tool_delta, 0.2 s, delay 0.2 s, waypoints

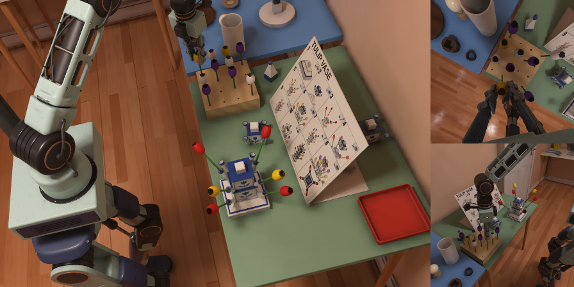R -199 1065 1081, 2 100 2, 84 0 -55, 27. Base. Camera 1212, -11 82 56, 99 13 0

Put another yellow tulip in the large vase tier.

R441504436500499500495
